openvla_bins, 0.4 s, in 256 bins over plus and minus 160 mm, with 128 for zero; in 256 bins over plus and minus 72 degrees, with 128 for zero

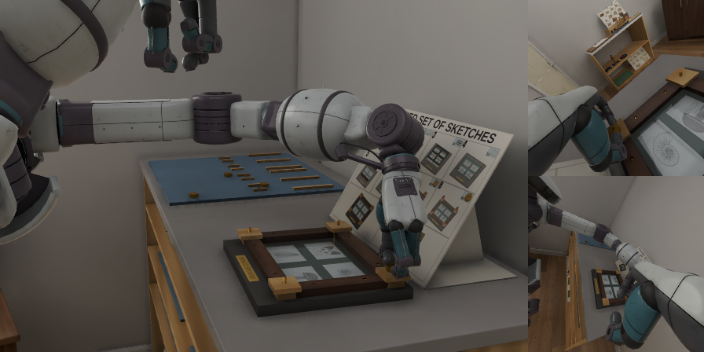R -96 -121 672, -1 97 24, 38 -22 90, 16, tips 24 32 133, 26 84 135, 8 55 93. L 222 162 961, 0 98 22, -6 -22 97, 7, tips 27 -38 132, 27 -76 135, 9 -56 78. Base. Camera 427, 0 -97 -24

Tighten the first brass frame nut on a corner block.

128 128 128 128 128 128 35 128 128 128 128 128 128 128 128 128 128 128 127 128 132 129 0 128 128 128 128 128 128 128 128 128 128 128 128
